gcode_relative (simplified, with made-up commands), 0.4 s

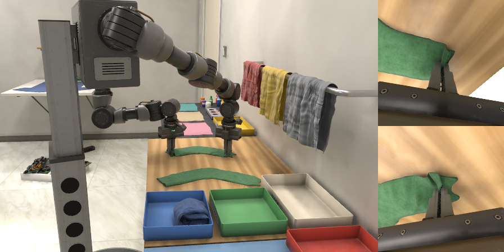R 574 -18 14, 0 0 -100, 62 -78 0, 3. L 336 93 15, 0 0 -100, -100 -8 0, 4. Base. Camera -136 -1211 537, 38 88 -28, 92 -39 1

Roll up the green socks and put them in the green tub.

T1 G91 G1 X-2.8 Y2.0 Z38.1 A0.7 B-0.8 C0.8 S3.3
T2 G91 G1 X0.9 Y-1.0 Z38.1 A-1.8 B-2.8 C1.1 S1.9
